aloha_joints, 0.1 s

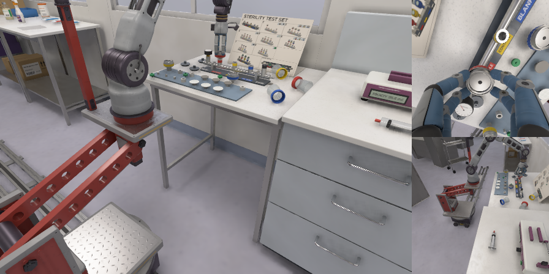R joints 2 31 89 0 61 149, 894 -23 974, -1 1 -100, -88 -48 0, 35, tips 19 -25 146, 18 25 146, -18 25 146, -18 -26 146. Torso joints 354. Base. Camera -240 -769 1316, 67 50 -55, 60 -80 0
[0.041, 0.535, 1.560, 0.008, 1.056, 2.594, 0.28, 0.019, -0.025, 0.146, 0.018, 0.025, 0.146, -0.018, 0.025, 0.146, -0.018, -0.026, 0.146, 0.354, 0.000, 0.000, 0.000]

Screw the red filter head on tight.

[0.042, 0.534, 1.563, 0.011, 1.050, 2.940, 0.16, 0.018, -0.013, 0.142, 0.018, 0.005, 0.140, -0.018, 0.006, 0.140, -0.018, -0.006, 0.140, 0.354, 0.000, 0.000, 0.000]
